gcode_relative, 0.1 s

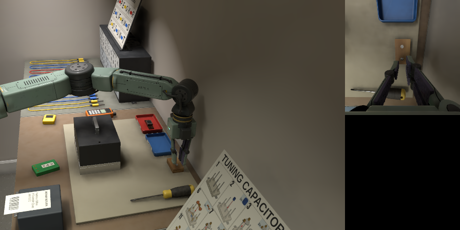R 866 -115 63, -1 0 -100, 100 0 -1, 17. Base. Camera 473 -1078 750, 31 84 -45, 95 -31 7

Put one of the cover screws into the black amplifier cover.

G4 P0
